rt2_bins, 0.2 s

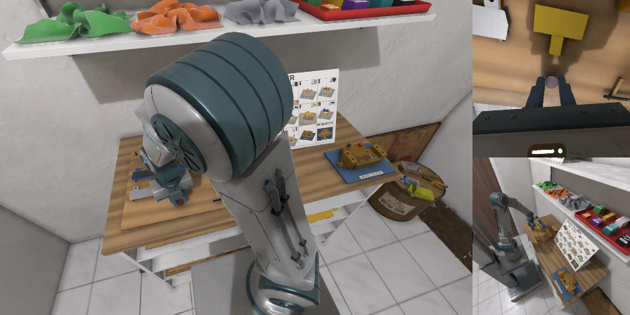R 356 225 37, 0 0 -100, 22 -97 0, 22. Base. Head -15 49. Camera -1 130 611, 64 -17 -75, -26 -96 0

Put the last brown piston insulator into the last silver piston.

0 133 93 135 128 128 106 254 128 128 128 128 128
